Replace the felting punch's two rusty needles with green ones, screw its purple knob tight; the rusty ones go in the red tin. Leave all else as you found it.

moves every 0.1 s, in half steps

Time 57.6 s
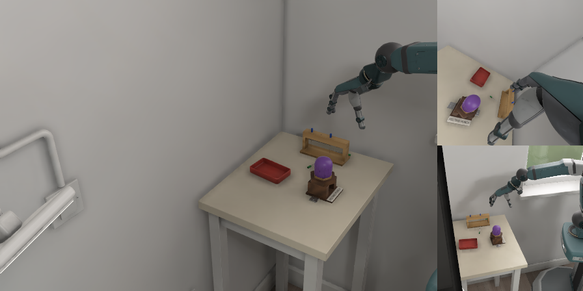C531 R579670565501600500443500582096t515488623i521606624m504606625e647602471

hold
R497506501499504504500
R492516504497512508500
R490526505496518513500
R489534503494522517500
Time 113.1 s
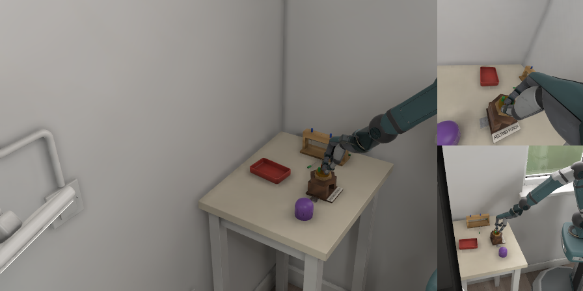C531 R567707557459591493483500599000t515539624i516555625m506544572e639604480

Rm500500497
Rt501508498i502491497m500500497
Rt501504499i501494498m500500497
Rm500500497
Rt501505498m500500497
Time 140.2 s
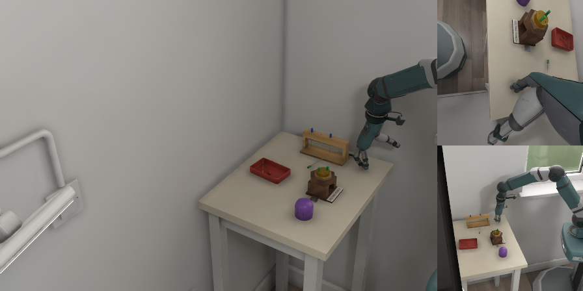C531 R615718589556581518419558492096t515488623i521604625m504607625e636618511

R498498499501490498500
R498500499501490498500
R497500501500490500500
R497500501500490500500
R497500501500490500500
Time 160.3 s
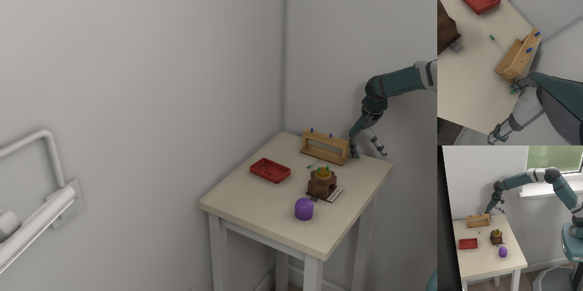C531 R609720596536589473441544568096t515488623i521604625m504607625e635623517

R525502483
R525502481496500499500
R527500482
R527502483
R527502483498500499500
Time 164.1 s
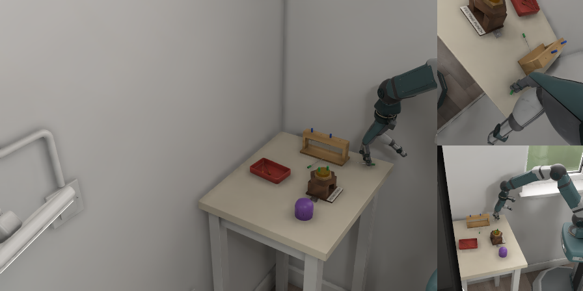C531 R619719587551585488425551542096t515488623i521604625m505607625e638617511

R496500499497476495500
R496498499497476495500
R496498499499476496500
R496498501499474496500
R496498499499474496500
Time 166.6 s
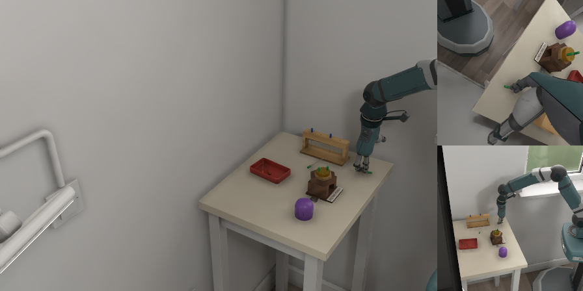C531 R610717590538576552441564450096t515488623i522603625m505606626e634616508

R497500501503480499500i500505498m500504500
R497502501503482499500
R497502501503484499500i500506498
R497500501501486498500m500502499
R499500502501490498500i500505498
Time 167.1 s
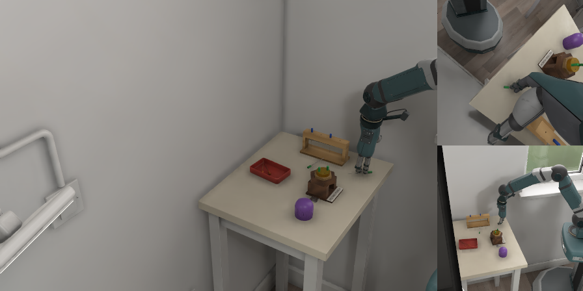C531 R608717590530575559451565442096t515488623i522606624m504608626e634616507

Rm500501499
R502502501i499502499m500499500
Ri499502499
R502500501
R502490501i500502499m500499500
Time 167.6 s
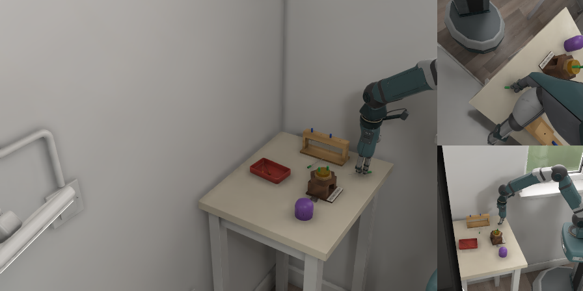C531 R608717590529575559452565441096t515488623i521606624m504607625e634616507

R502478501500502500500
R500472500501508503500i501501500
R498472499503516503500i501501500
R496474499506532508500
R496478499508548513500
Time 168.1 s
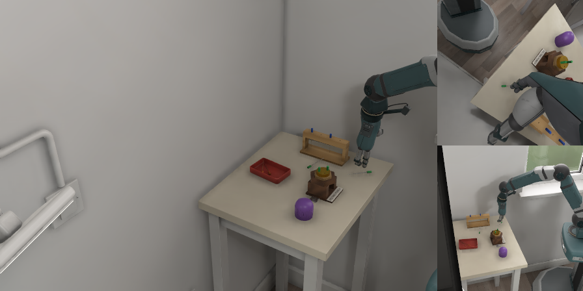C531 R608711590535575557443565450096t515488623i521606624m504607625e635614504

R496478499508556515500
R494478498507558517500
R496484499505548516500
R496488499504534512500
R498492499502518507500
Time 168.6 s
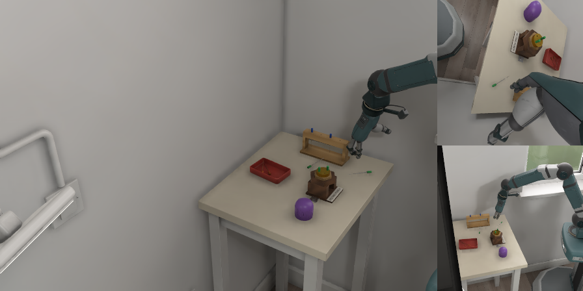C531 R608706589547577542419557486096t515488623i521606624m504607625e637611500

R500498500501506503500
R500500500
hold
hold
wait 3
Ri498500500m500490501
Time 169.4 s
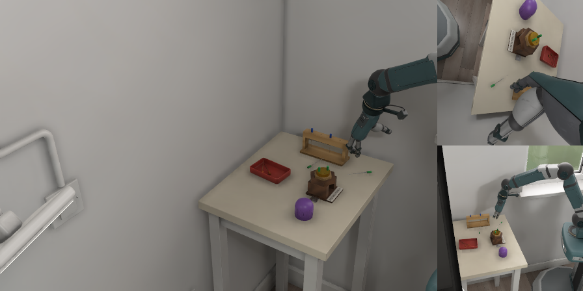C531 R608706589548578541418556488096t515488623i521606624m504606625e637611500

Ri496500500m500465493
Ri495500499m501444471
Ri495500499m502449456
Rm502471460
Ri499501500
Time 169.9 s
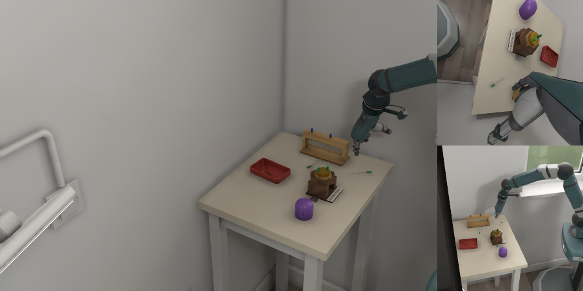C531 R608706589548578541418556488072t515488623i515605623m506544582e637611500

Rm501497491
Rm500500495
Rm500500496
R501502498501508503500t500514502i500492502
R503506497503530511500t500516500i499488502m500500499
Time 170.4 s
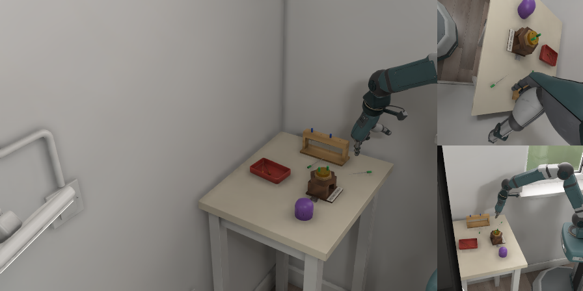C531 R608706589548578539417555493064t515494624i515602625m506543575e637611500

R508510496504552520500t500516497i500488501
R508514496506568527500t500511492i500488495
R508518494506578533500t501512484i500489490
R509518492506580538500t501510486i501487483
R511518493506580540500t501511489i501489486
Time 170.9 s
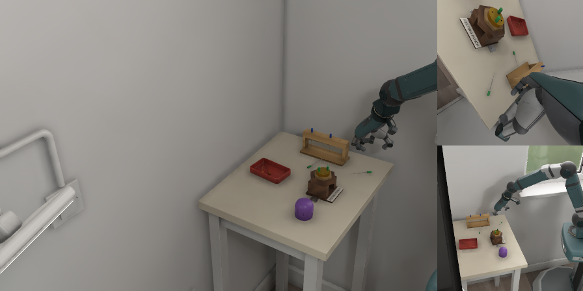C531 R610711586541591512420529552031t516515609i516580613m506543574e640609497

R511518493505578542500t501511496i501490492
R509518492504576546500t501511499i501490498
R509518492503576547500t501510500i502488500
R511520491503574549500i501490500
R511520491503570549500i500495500
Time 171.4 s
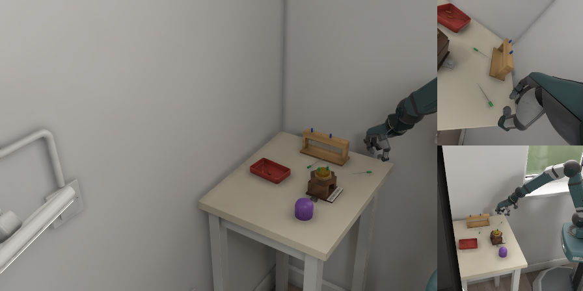C531 R611716584501600499468501595010t518529607i518564608m506543574e643607493

R509516492503564547500t500503500i500497500
R508514494503550541500t499495499i500497499m500500499
R506512496501534528500t499495500i500498500m500501500
R503506497501516515500t500498499i500499499
R502502501501506504500t501504499i501497499m500500499
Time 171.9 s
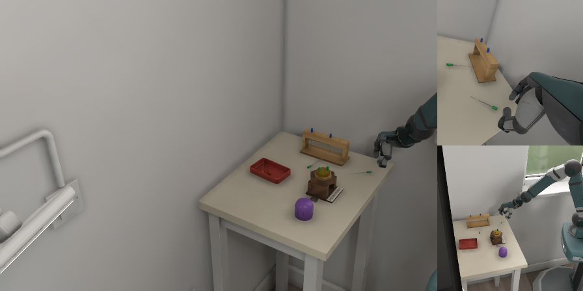C531 R611719582475597506502495600011t517527606i518562608m506544574e644607492

Rt501504500i500501500m500500501
R500500500t500501500i500499500m500500501
R496504499499498497500i500501501m500500501
R489518501500492494500t500501500i500499500
R484528503499488491500t500504499i500497499m500500497
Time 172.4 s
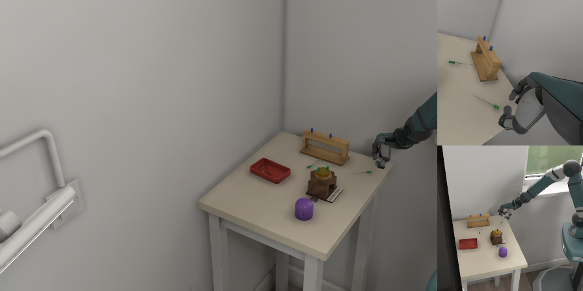C531 R610722583477597504498496600008t517530606i518561608m506544574e644607494

R487520502t501506498i501495497
R494512500501496498500t500501500i500501500m500500501
R490520499499492496500t500499501m500500502
R485532501498490493500
R489534503499492496500
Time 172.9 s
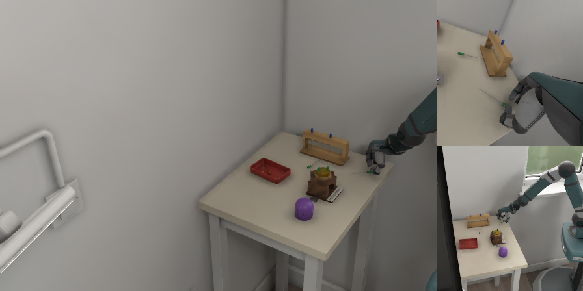C531 R607728583482598501491497600006t518532606i518562607m506544574e641610499

R496526501
R499514497
hold
hold
Rt500505500i500495500
hold
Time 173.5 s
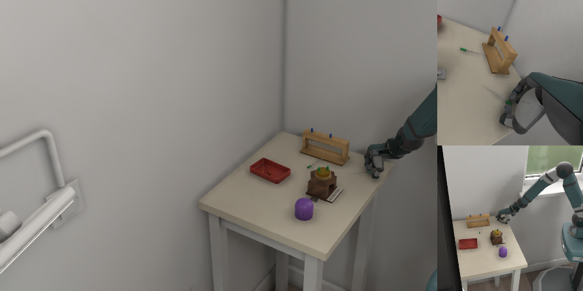C531 R607731583482598502490497599005t518532606i518561608m506544574e640612502

hold
Ri501495500
Rt500501500i501495500
Rt500501500
Rt500498500i500500499
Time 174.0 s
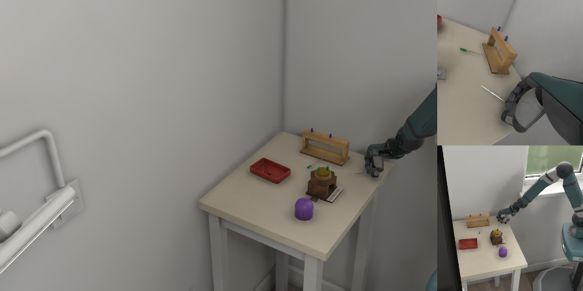C531 R607731583482598502490497599000t518537607i519554608m506544574e640612502

Rt500501498i500498498m500500499
Rt500503497i500496497m500500497
Rt501505498i501495498
Rm500500497
Rm500500497
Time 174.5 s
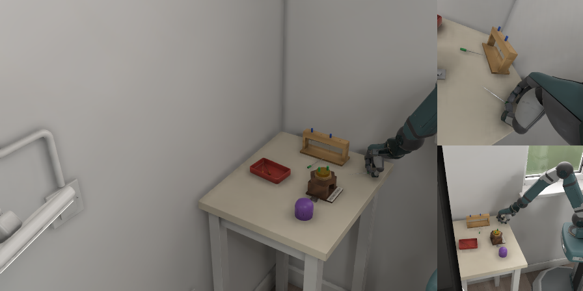C531 R607731583482598502490497599000t518536606i519553607m506544571e640612502

Rm500500497
Rm500500497
hold
R499494502m500500497
R501472503
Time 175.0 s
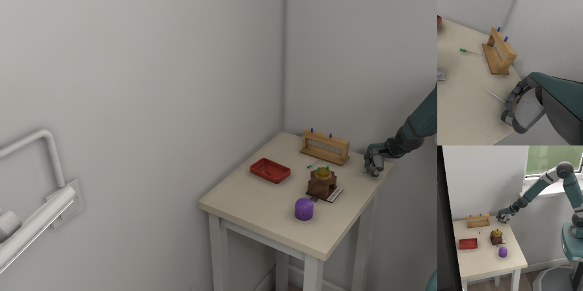C531 R607730583482598501490497599000t518536607i520553607m507544567e640611502

R497454501501496498500
R491450497503488492500m500500497
R478450491507476485500
R463442486511460478500
R450430479516448471500m500501499
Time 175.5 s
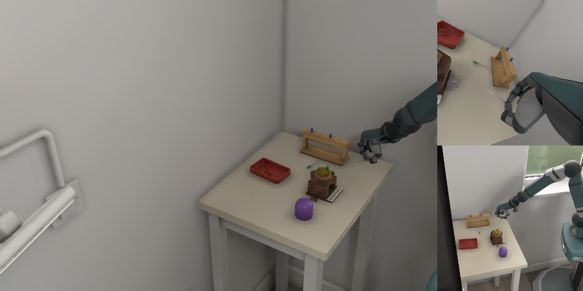C531 R601715581494600505467493594000t518536607i520553607m507544563e642607492

R443422475519440466500
R440420472520438465500
R438420471522438465500
R438428471523438468500
R440444470523440468500
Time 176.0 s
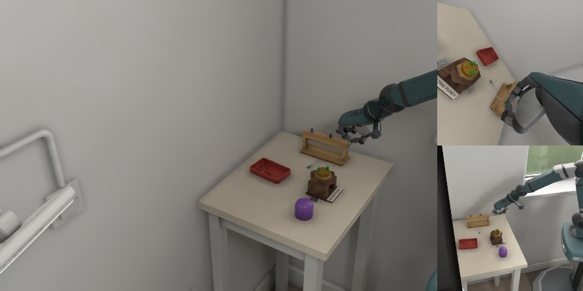C531 R587694575517594530419496559000t518536607i520553607m507545563e644603479

R442464471523442468500
R444482471525444470500
R446494472526446473500
R448500472526446473500
R448504472526448473500
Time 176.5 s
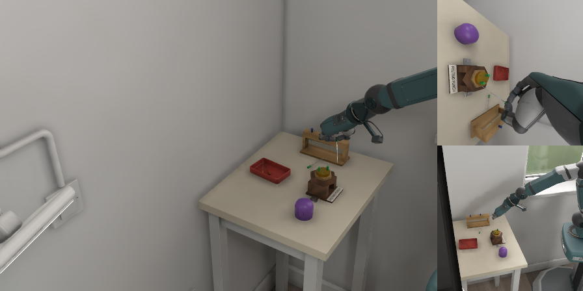C531 R573690569518578560402513512000t518536607i520553607m507545563e642603476

R451504471528448473500
R454502472527452475500
R461502477523460480500
R470502484517470487500
R484502491509484492500
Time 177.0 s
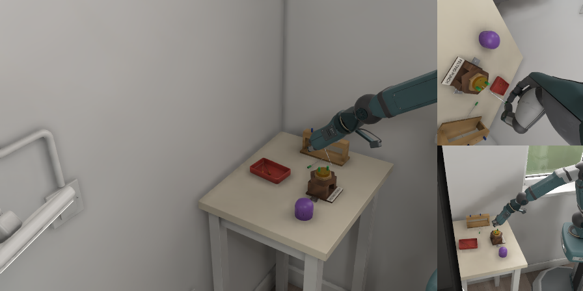C531 R563690565506561579407532481000t518536607i520553607m507545563e640603476

R495500496
hold
hold
hold
Rt500504498i500497499
Rt500503498
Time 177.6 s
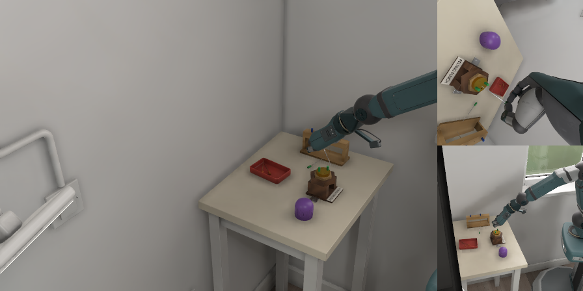C531 R563690564505561579407533481000t518536607i519553608m507545563e640603476

Ri500498499m500500501
Rm500500502
Rm500500503
R499500502
R491502516499502502500t500502499m500499502
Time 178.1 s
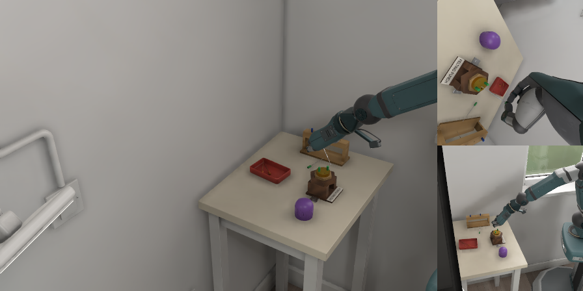C531 R562690564505561579407533481000t518536606i519554608m507545565e640603476

R484504530497504501500
R482506536498504499500t501502499m500499502
R484510530498504499500m500500501
R490514518
R496518507
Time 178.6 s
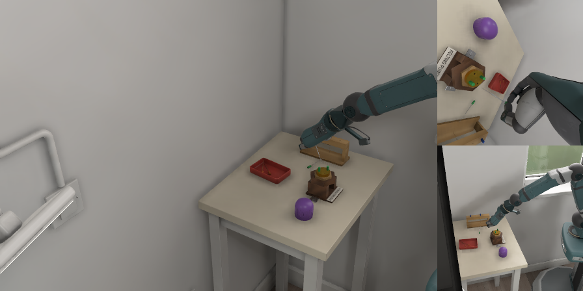C531 R558693572508563578407532483000t518536606i519553608m507544567e634606482

R499518502
R499516502
R497512503
R497510503
R497508503
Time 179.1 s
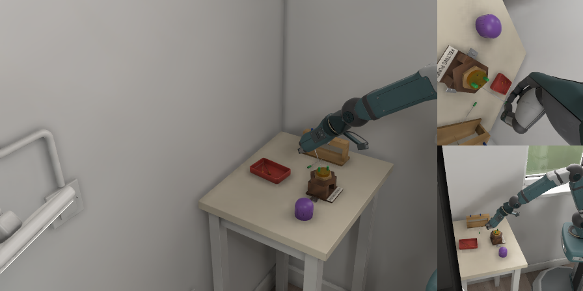C531 R558697573508563578407532483000t518536606i519553608m507544567e632606484

R497506503
R496504505
R494506504
R494508504
R497506503
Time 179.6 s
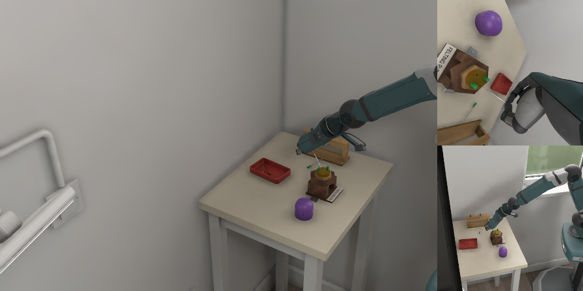C531 R557699574508563578407532483000t518536606i519553608m507544567e631607486

R499504502
R501502498
R504498493505500504500
R510494489510500509500
R513492485515498513500
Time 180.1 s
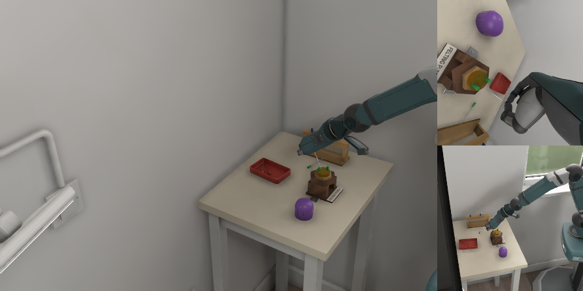C531 R558698572505559581405529485000t518536606i519553608m507544567e632607485

R512492483518498516500
R513494481521498520500
R513498481523498520500
R508500488515498513500
hold
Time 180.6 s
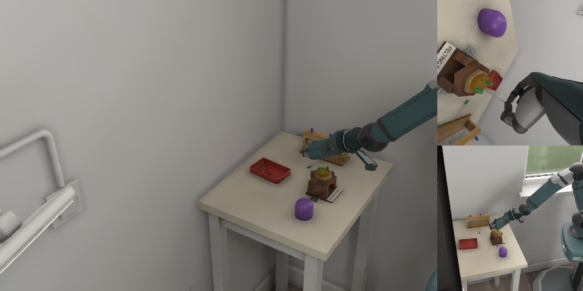C531 R560697569496545589402517487000t518536606i519553608m507544567e635605481

hold
R505500497506500506500
R511502493513500511500
R512506489516500514500
R512510489516500516500
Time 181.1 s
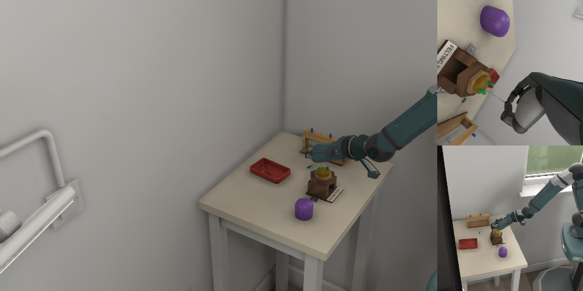C531 R562697567492536593401510488000t518536606i519553608m507544567e635605481

R511516491516500516500
R511518491515500513500
R506520494513500511500
R504520495510500509500
R503520497506500506500
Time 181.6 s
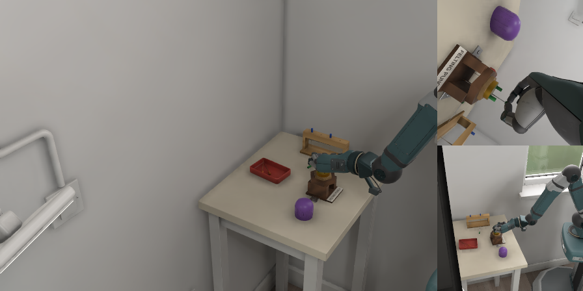C531 R564701565489525596401501489000t518536606i519553608m507544567e630608487

R503516499505500504500
R503514499
R500514500t499502499m500500501
R500512500
R500508500
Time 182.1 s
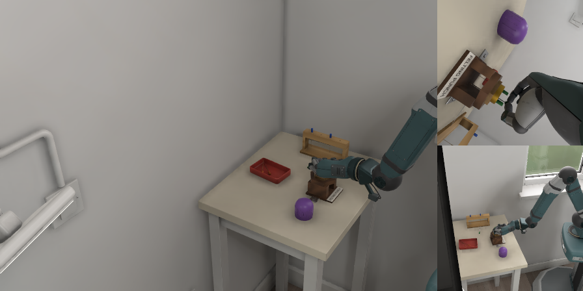C531 R564705565489523597401500488000t518536606i519553608m507544568e626610490

R500504500t500501500i500499500m500500499
Rt501499500i500501500m500500499
Rt501496501i500503500
Rt501494500i500505499
Rt500498500i499507500m500500502
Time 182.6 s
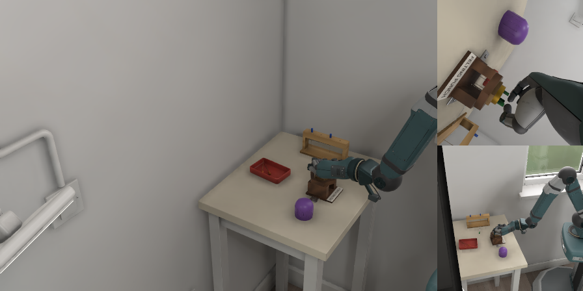C531 R564705565489523597401500488003t518532607i519557607m507544567e626610490

Rm500500505
Rm500500506
hold
hold
Rm500500501
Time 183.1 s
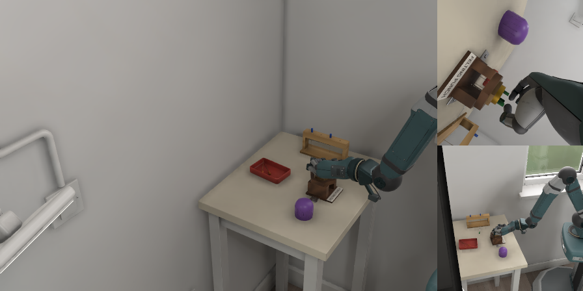C531 R564705565489523597401500488004t518533606i518561608m507544573e626610490

R500488500
R501468503497500501500
R499466508491504503500t499499500i499501500m500500501
R496482520479508508500
R493498535462514513500i500501500
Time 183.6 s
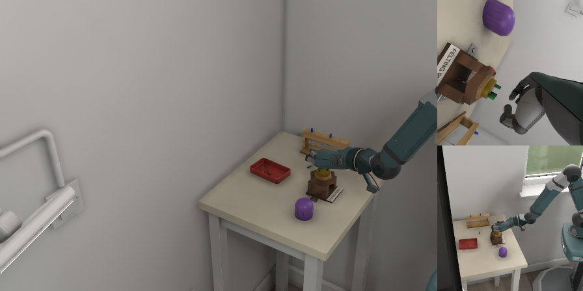C531 R563701568491534594400495493006t518532606i518562608m507543574e630608487

R491506547446522518500
R489510558434530522500
R488514563429538525500
R487514565429542525500
R487514565431548526500
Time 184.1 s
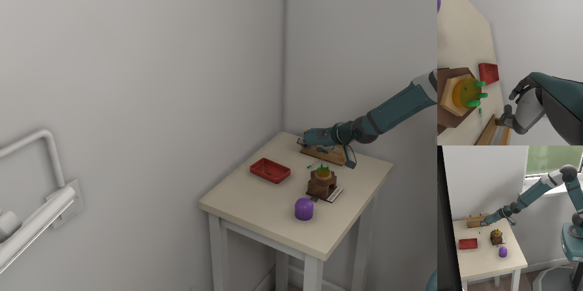C531 R561706583504582557408480534006t517532606i518562608m507543574e630609492

R489514564433552524500
R490514562438554522500
R491512554448548519500
R493510542460540512500
R498506527474526508500
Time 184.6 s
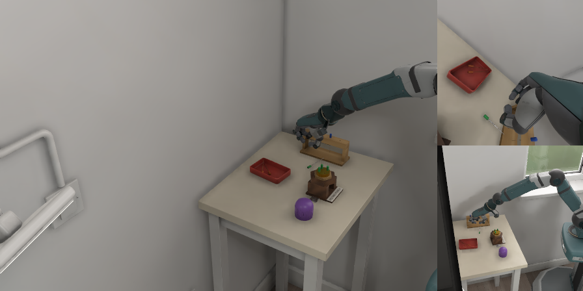C531 R558710595503599510435494576006t517532606i518562608m507543574e624618505

R501502511491512503500
R501500503
R500500500
R500500500500500500500
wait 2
R503524497
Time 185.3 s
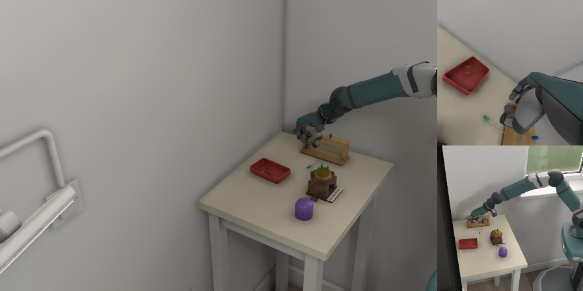C531 R558710596502600508437495578006t517532606i518562608m507543574e623619506

R506548494
R508558494
R509556492
R509554492
R506552494
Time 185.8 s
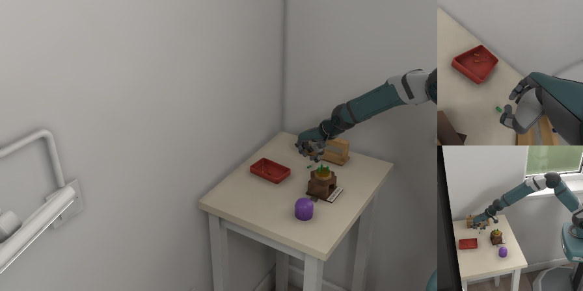C531 R560724594502600508437495578006t517532606i518562608m507543574e621622510

R503542497
R503530499
R502516501
R500506500
hold
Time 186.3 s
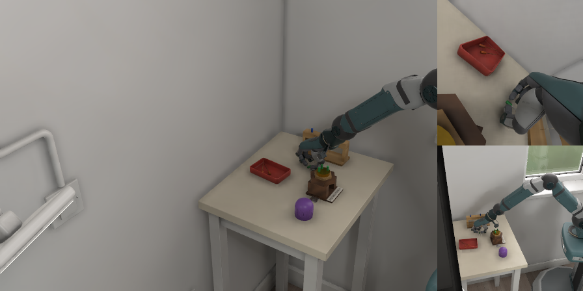C531 R561731594502600508437495578006t517532606i518562608m507543574e620625512

Rt500505500i500495500
hold
Ri500495500
Ri500495500
Ri501495500
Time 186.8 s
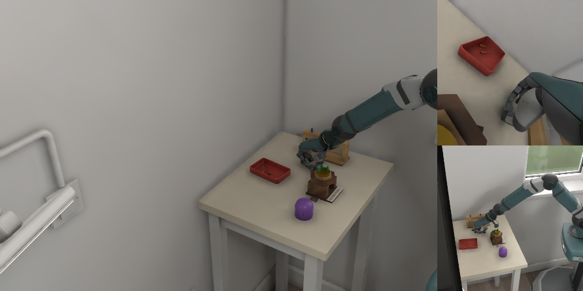C531 R561731594502600508437495578000t517537606i518556608m507543574e620625512

Rt500501500i501495500
Rt500498499i500499499
Rt500500498i500498498m500500498
Rt501503497i501496497m500500497
Ri501497498
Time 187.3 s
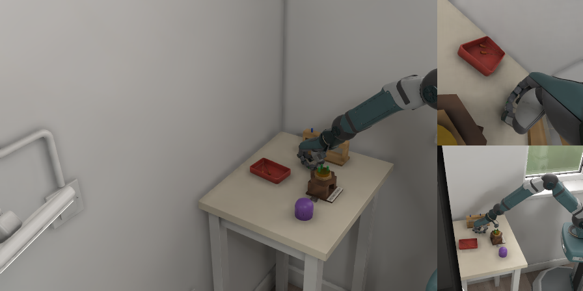C531 R561731594502600508437495578000t518536605i519554607m507544572e620625512

Rt501505498i501496498m500500497
Rm500500497
Rm500500497
Rm500500497
hold
R500496500m500500497
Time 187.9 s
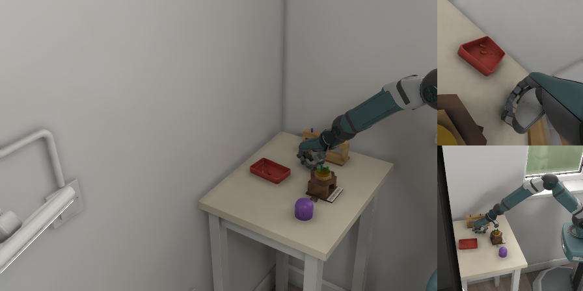C531 R561731594502600508437495578000t518537605i519554608m507544568e620625512

R497474501
R497448501m500500497
R500422500499496496500
R502406501500492494500
R504398499501492492500m500501498
